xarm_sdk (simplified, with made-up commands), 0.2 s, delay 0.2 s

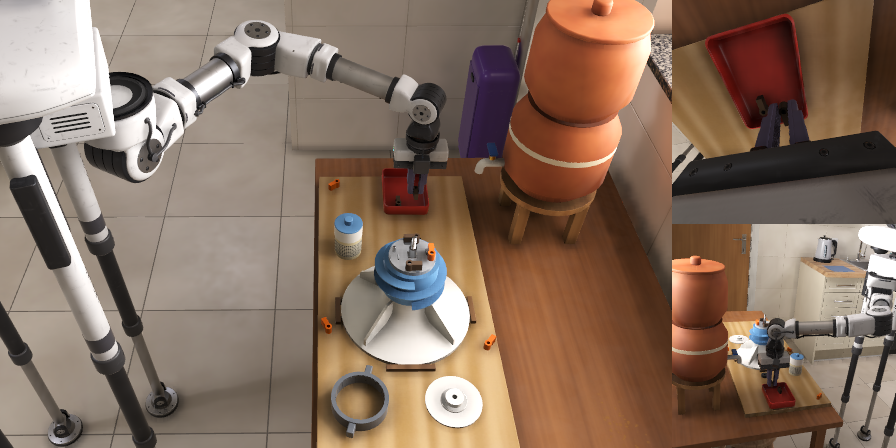R 814 32 73, -1 0 -100, 96 -29 -1, 12. Camera 326 -967 1078, 20 67 -72, 96 -29 1
arm.set_servo_cartesian([814.1, 32.5, 72.8, -179.5, 0.1, 72.9])
arm.set_gripper_position(93)

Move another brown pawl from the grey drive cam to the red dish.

arm.set_servo_cartesian([813.7, 31.6, 48.0, -179.5, 0.1, 72.9])
arm.set_gripper_position(63)
